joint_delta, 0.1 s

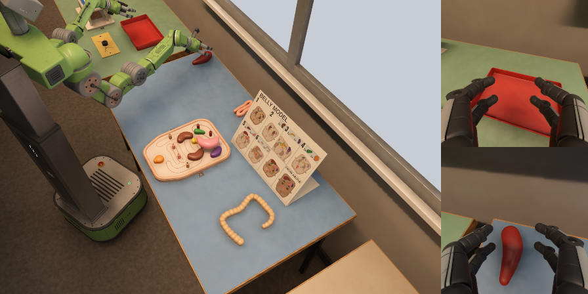R joints 0 30 48 23 6 -59 118, 835 -236 94, 75 -14 -64, -18 -98 0, 71, tips 18 -44 147, 18 43 147, -18 43 147, -18 -43 147. L joints 17 31 48 26 46 -68 75, 821 325 142, 79 -16 -59, -20 -98 0, 66, tips 18 41 147, 18 -41 147, -18 -38 147, -18 37 147. Torso joints 600. Base. Camera -467 -1255 1316, 50 35 -79, 57 -82 0

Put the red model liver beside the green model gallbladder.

R501551426474492555479501t500500500i500500500m500500500r500500500 L500501499499500501500499i500500500m500500500r500500500 B500500500
